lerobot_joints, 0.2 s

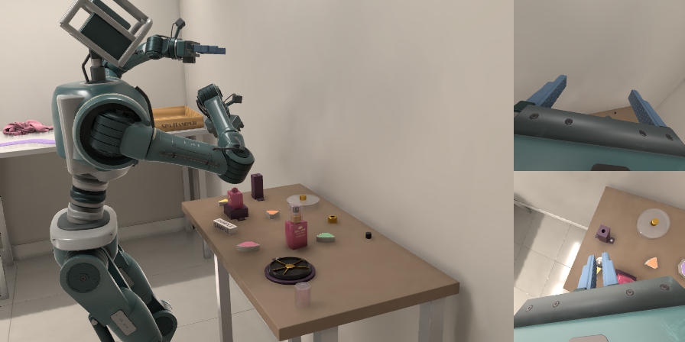R joints 68 1 -64 106 -133 99 47, 422 118 200, 40 33 -85, 64 -77 0, 11. L joints 7 102 35 141 67 -40 -112, 403 204 501, 91 -41 -7, -40 -91 11, 110. Torso joints 423. Base. Camera 55 -1486 595, 25 93 -28, 96 -27 -4
{"right_j1.pos": 67.7, "right_j2.pos": 1.2, "right_j3.pos": -64.3, "right_j4.pos": 105.5, "right_j5.pos": -133.1, "right_j6.pos": 98.6, "right_j7.pos": 46.7, "right_grip.pos": 10, "left_j1.pos": 7.3, "left_j2.pos": 102.5, "left_j3.pos": 35.3, "left_j4.pos": 141.1, "left_j5.pos": 66.8, "left_j6.pos": -40.1, "left_j7.pos": -111.7, "left_grip.pos": 100, "t1.pos": 423.1, "forward.pos": 0.0, "left.pos": 0.0, "turn_left.pos": 0.0}

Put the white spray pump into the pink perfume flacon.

{"right_j1.pos": 69.6, "right_j2.pos": 4.6, "right_j3.pos": -67.7, "right_j4.pos": 113.7, "right_j5.pos": -130.0, "right_j6.pos": 99.9, "right_j7.pos": 55.0, "right_grip.pos": 8, "left_j1.pos": 7.3, "left_j2.pos": 102.6, "left_j3.pos": 35.3, "left_j4.pos": 141.0, "left_j5.pos": 66.9, "left_j6.pos": -40.1, "left_j7.pos": -111.7, "left_grip.pos": 100, "t1.pos": 422.3, "forward.pos": -0.1, "left.pos": -0.1, "turn_left.pos": 0.0}
